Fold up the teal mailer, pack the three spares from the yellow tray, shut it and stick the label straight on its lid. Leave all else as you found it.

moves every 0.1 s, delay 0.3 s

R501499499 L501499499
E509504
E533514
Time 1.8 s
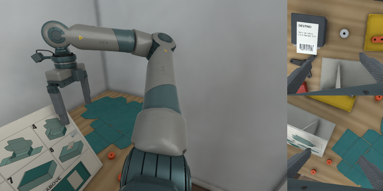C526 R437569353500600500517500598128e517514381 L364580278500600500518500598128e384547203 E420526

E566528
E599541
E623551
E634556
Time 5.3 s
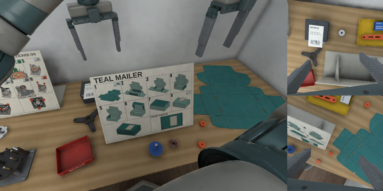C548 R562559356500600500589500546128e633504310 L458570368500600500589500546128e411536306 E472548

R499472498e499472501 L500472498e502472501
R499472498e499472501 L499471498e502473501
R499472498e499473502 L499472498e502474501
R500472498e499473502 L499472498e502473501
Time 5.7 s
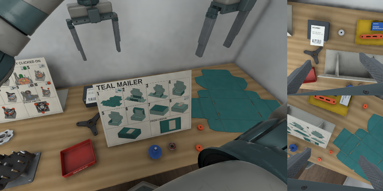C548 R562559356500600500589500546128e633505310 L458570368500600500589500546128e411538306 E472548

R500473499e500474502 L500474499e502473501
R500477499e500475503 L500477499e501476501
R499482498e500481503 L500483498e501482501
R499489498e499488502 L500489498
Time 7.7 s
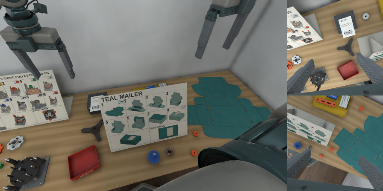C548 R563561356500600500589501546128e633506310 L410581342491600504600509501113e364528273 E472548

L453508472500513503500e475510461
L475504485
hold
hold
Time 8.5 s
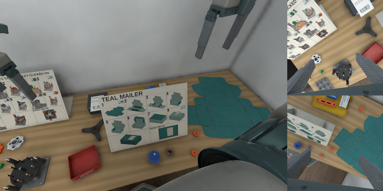C548 R563561356500600500589500546128e634506310 L386586329487599506596514478110e350533254 E472548

L499499497
L499498496
hold
hold
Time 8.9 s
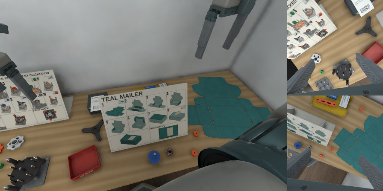C548 R563561356500600500589500546128e634506310 L386586329487599506597514478110e350533254 E472548

hold
hold
hold
R499499498500501501500
R496500496499502502500
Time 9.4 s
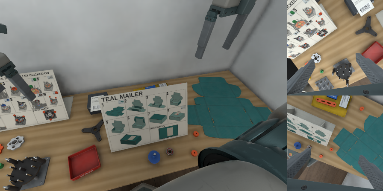C548 R563561356500600500589500546128e634506310 L385586329487599506597514478110e350533253 E472548

R493501494498504504500
R489503491497506507500e502503499
R485503489495508510500e504506498
R480503486493511512500e505507498
R475502485491513515500e506511499
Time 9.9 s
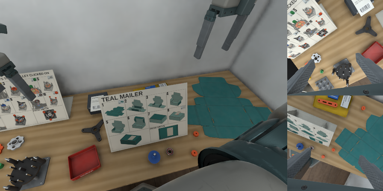C548 R561561355497600498590504544128e634507310 L385586329487599506597514478110e350533253 E472548

R470501483489516517500e507512498
R466499481487518519500e508516498
R462495480484521521500e509518498
R458490480480523523500e510522499
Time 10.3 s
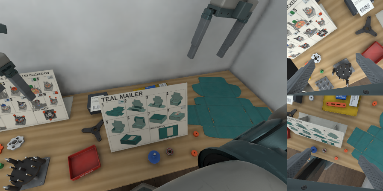C548 R553563351479597490593523528128e637511309 L385586329487599506597514478110e350533253 E472548

R456483480476525524500e509523500
R454477482472526525500e509525500
R453470485468527526500e508527501
R453463489463528526500e507529503
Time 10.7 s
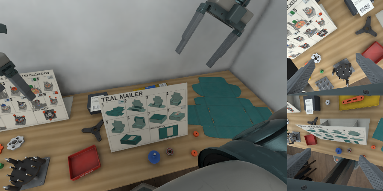C548 R541561345455587481589546501128e639516308 L385586329487599506597514478110e350533253 E472548

R455455494458528526500
R459449501452528526500
R463445509447526525500e503536509
R468444518442524524500e501537511
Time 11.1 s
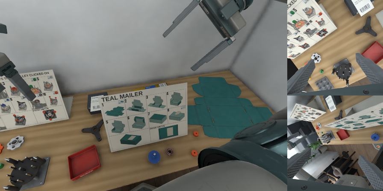C548 R524549341421555472561560448128e643527308 L385586329487599506597514478110e350533253 E472548

R473445526438521523500e499540514
R478449535433519522500e497539515
R482456543429515521500e493539518
R484466550426512520500e490537520
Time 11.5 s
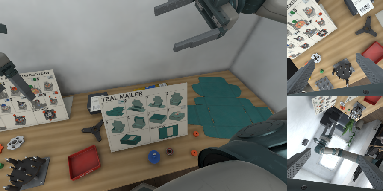C548 R512531346404512477526522406128e644538311 L385586329487599506597514478110e350533253 E472548

R484479556423508518500e487536523 Le501501501
R482494558421505516500e484534525
R478509558418502515500e480530528
R471525555416500513500
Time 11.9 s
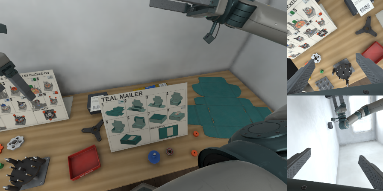C548 R507518362403477498515446417128e641550317 L385586329487599506597514478110e350533253 E472548

R464540547418498510500
R456552536420497506500
R449559524424497503500
R444561511430497499500e460518539
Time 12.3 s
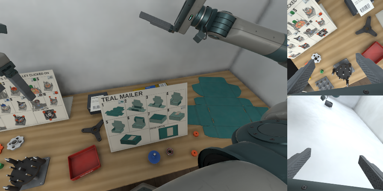C548 R498524382407472525527404495128e635559326 L385586329487599506597514478110e350533253 E472548

R442560499439498495500e455515540
R442554490448499491500e452509540
R443547484456500489500e447508540
R446539479463501487500e443505539
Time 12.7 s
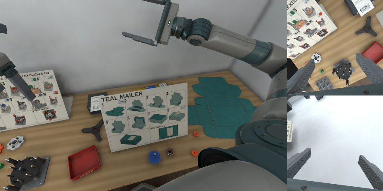C548 R481545388406497535528434570128e622566338 L385586328487599506597514478110e350533253 E472548

R450533477469502487500
R455527475474502486500
R459523473478503486500
R464519472481504485500
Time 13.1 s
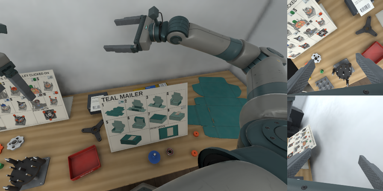C548 R462559383408524530522470593128e605568351 L386586328487599506597514478110e350533253 E472548

R468517472484504485500e442496522
R472515472486505485500
R477513472487505486500
R481511473489505487500e448491512
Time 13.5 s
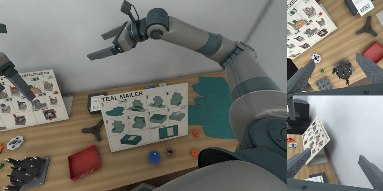C548 R449567375415546525523490597128e586567360 L386586328487599506597514478110e350533253 E472548

R485509474491505487500e452491510
R487507475493505488500e455491508
R490505477494505488500e457489506
R492503479496505489500e460490504
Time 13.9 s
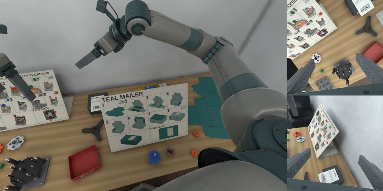C548 R442572367423560522527499596128e573565364 L386586328487599506597514478110e350533253 E472548

R494502482497505490500
R496502484498505492500
R498501486498504493500
R499500488499503494500e477496500
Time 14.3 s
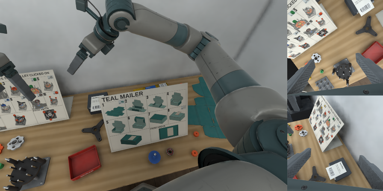C548 R438574359435572522534502594128e556561367 L386586328487599506597514478110e350533253 E472548

R500499490499503495500e481498500
R500500492499502496500
R500499495
R501499497500501498500
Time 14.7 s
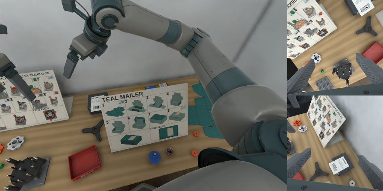C548 R438574355441577524538501593128e550558367 L386586328487599506597514478110e350533253 E472548

R501499498
hold
hold
hold
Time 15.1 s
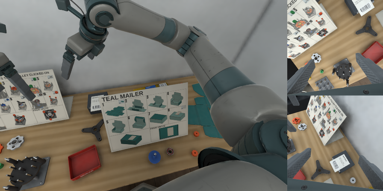C548 R437574354444579524539500592128e546557367 L386586328487599506597514478110e350533253 E472548

hold
hold
R502498498
hold
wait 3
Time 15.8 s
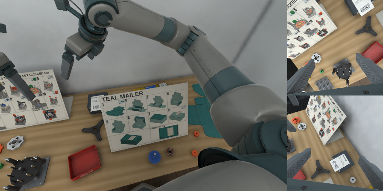C548 R437574354444579524540500592128e545557367 L386586328487599506597514478110e350533253 E472548

B501499496
B502497488
B504494480
B506491472
B507489464
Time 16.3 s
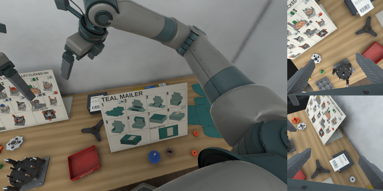C548 R438573354444579524540500592128e546557368 L386586328488599506597513478110e351533253 E472548

B508487455
B510485448
B511483442
L502499500 B512481437
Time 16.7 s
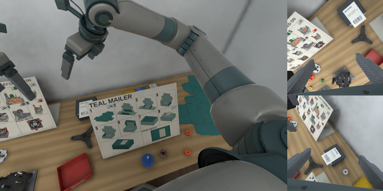C548 R438574354444579524540500592128e543557367 L386586328488599506597513478110e350533250 E472548

B513479431
B514478426
B514477422
B515476419
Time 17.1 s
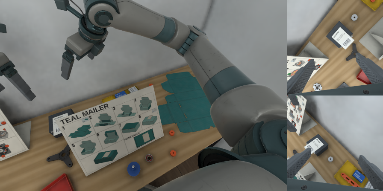C548 R438574354444579524540500592128e542557367 L386586328488599506597513478110e349533248 E472548

B515475417
B515475416
B515475415
B515475416
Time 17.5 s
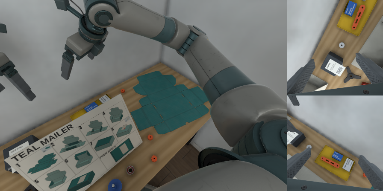C548 R438574353444579524540500592128e541557367 L386586328488599506597513478110e349533247 E472548

B515475417
B515476420
B514477423
B514478426
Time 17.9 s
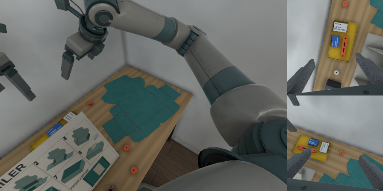C548 R438574353444579524540500592128e546557367 L386586328487599506597514478110e350533253 E472548

B513480431
B512481437
B510483443
B509485449
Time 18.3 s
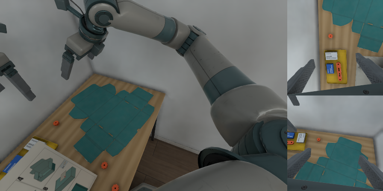C548 R438573353444579524540500592128e541557367 L386586328487599506597514478110e349533247 E472548

B508488456
B507490464
B506492473
B504494481
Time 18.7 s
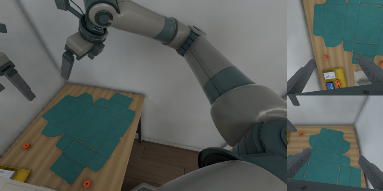C548 R438573353444579524540500592128e542557366 L386586328487599506597514478110e349533249 E472548

B502497489
hold
hold
hold
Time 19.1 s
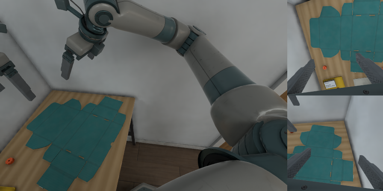C548 R438574353444579524540500592128e545557367 L386586328487599506597514478110e350533252 E472548

hold
hold
hold
hold
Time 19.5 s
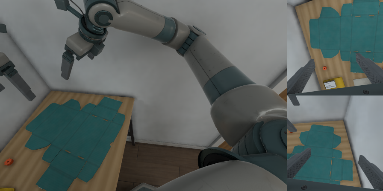C548 R438573354444579524540500592128e546557367 L386586328487599506597514478110e350533253 E472548

hold
E501500
E516502
E545507
E578512
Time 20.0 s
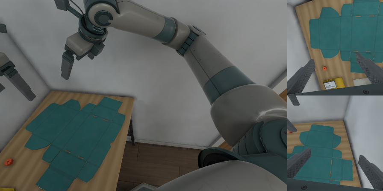C548 R438573353444579524540500592128e545557367 L386586328487599506597514478110e350533253 E472548

E602515
E606516
E588513
E556509
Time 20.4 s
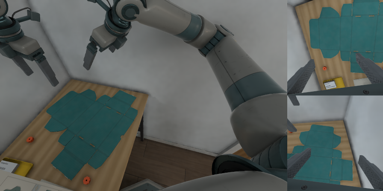C551 R472573366452579538562500578128e579556351 L415585355489599509588514454110e361532291 E487550

hold
hold
hold
hold
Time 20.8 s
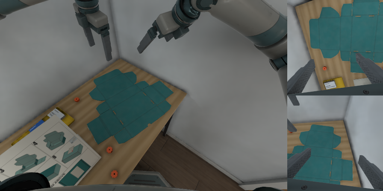C553 R514572368466579551583500556128e612555322 L456584375493599512570514430110e386531330 E504553

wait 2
R487519506500500500483 L494520513499501499503
R473539514500500500467 L488541526497503498497
R462556520 L483559538496504498500
R459560523500499499484 L481563542496504498500
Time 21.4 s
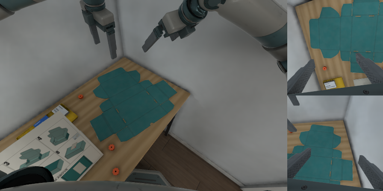C553 R515572368466579551583500555128e613555321 L458584376493599512569514429110e387531332 E505553

R459560521 L481563541497504498500e506533506
R460560520500499500483 L482562540497504498496
R460559519500499500500 L482561539497504497500
R460560520500499500483 L482562540497504497500
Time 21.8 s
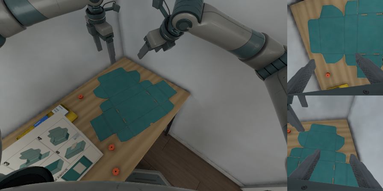C553 R503590375467580550583500556079e605565324 L453603388495600507566508425107e387541333 E505553

R460560521e463533502 L482563541497504498500
R460560521500500500484e461530501 L482563541497504498497
R462558521e461528500 L484562539498504498500
R463556520500499500483 L485561535498504498500
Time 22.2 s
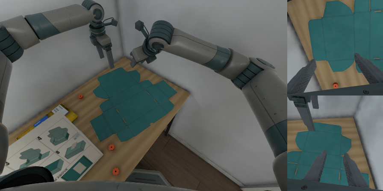C553 R488613384466581549582500557045e589579327 L446627404499600501562501422103e393555336 E505553

R463556520 L489564527499503499500
R462557520501499500488 L493567518
R464559519 L496553509
R468559516 L498530503
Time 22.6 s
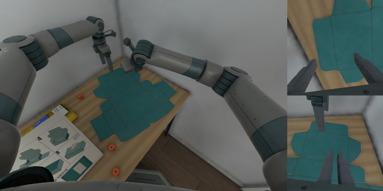C553 R475633391466581548582500557012e576588327 L441648416502600496558495419100e407567340 E505553

R478557511e465522490
R488554505
R496544503
R499532502
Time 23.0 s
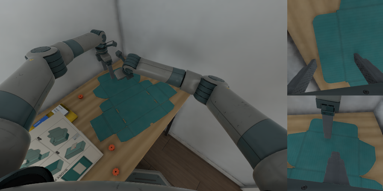C553 R464651397466581548582500558000e564595325 L439662418502600496558496419100e415574340 E505553

R500521502500500500500
R500515500
R500510499
R501510498 L501499499
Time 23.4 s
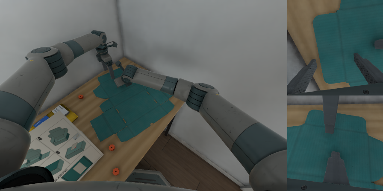C553 R462666398466581548582500558000e557602322 L440663419502600497558496419100e415575341 E505553

hold
hold
hold
hold
